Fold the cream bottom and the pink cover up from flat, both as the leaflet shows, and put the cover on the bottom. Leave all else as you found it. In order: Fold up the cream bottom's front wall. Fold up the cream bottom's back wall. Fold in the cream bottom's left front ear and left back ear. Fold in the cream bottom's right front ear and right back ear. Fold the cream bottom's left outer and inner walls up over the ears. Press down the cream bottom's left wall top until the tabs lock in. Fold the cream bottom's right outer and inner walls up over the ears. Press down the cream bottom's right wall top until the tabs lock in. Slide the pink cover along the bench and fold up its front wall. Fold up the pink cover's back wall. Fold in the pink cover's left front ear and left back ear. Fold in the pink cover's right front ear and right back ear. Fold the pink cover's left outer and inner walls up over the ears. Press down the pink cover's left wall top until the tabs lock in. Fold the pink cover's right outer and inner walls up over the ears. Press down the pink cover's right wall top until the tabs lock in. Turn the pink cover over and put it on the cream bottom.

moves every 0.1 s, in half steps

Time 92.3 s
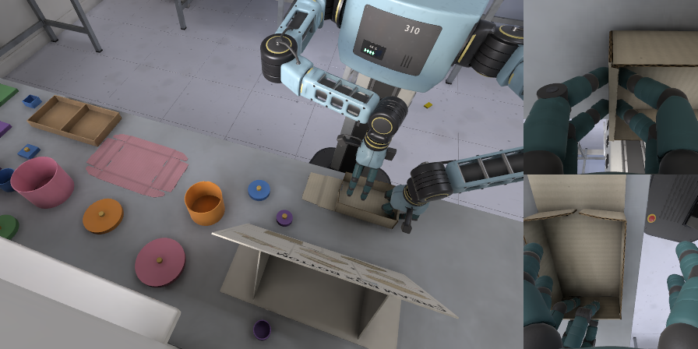C556 R569677371500600500534501594111t519430629i519569630m481569630r481430629e509619419 L591689348508597523406500534000t518509630i519494631m481494630r481509631e658609346

R555496573
hold
R513500522
hold
hold
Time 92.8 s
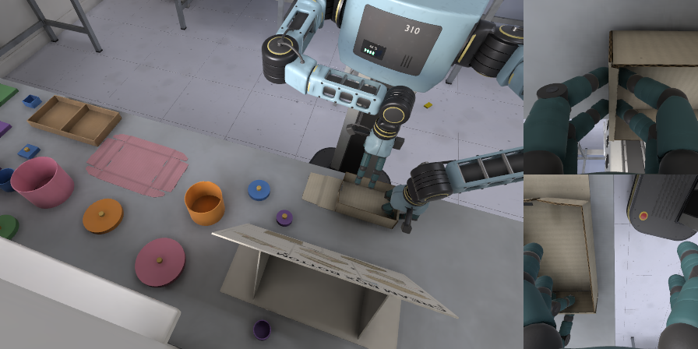C556 R574677378500600500535500594111t519430629i519569629m481570629r481430629e510620419 L591689348508597523406500534000t518509630i519494631m481494630r481509631e658609346

hold
R525500502t500506502i500494502m500495502r500506502
R547500500498500499500t500512502i500488502m500489502r500512502
R568502499r500511502
R576502495t500513501i500487501m500486501r500514501
R577502487t500512500i500488500m500488500r500513500 Lt500476486
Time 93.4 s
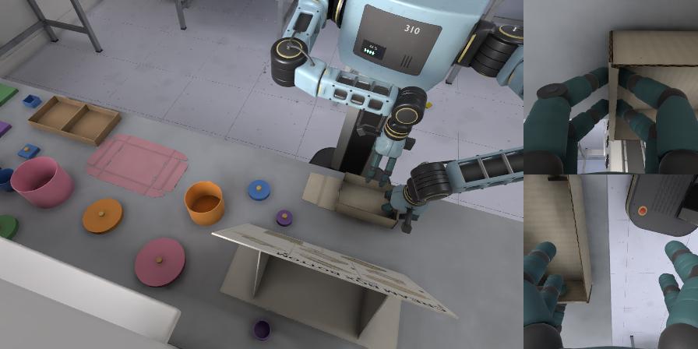C556 R583677377500600500535500594098t519443631i519557631m481558631r481442631e517620416 L591689348508597523406500534000t518509630i519494631m481494630r481509631e658609346

R571504479t500512500i500489500m500488500r500512500
R559506472t500511500i500489500m500489500r500512500
R543510469t500502500i500498500m500497500r500503500
R526512473t500505500i500492500m500491500r500509500
R511512481t500503500i500496500m500495500r500504500
